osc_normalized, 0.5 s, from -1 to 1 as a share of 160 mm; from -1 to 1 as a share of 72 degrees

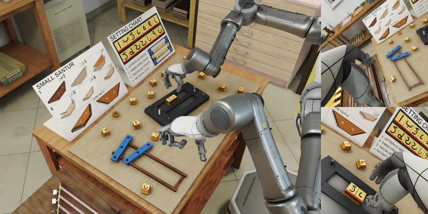R 657 102 919, 0 0 -100, 98 -21 0, 37, tips 14 24 134, 26 77 135, 7 77 135, -11 44 65. L 380 558 1153, 0 0 -100, -100 0 0, 104, tips 9 10 133, 26 -112 135, 6 -113 135, -11 -43 72. Base. Camera 163 1063 1843, 36 -62 -70, -86 -50 0

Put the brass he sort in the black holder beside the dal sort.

[0.342, -0.401, 0.020, 0.000, 0.005, 0.498, 0.23, 0.000, 0.000, 0.000, 0.000, 0.000, 0.000, 0.000, 0.007, 0.000, -0.005, -0.002, 0.020, 0.001, -0.003, 0.001, 0.000, 0.000, 0.000, -1.00, 0.000, 0.000, 0.000, 0.000, 0.000, 0.000, 0.000, 0.000, 0.000, 0.000, 0.000, 0.000, 0.000, 0.000, 0.000]
